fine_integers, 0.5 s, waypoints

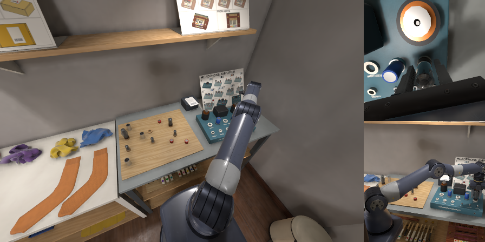R 481 -538 940, 0 0 -100, 13 -99 0, 42. Base. Camera 16 121 1567, 65 -26 -72, -37 -93 0
48067,-53845,94015,31347,2010,78,4191,0,0,0

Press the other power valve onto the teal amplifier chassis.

47412,-50992,101118,31368,1863,68,5035,-9,65,1
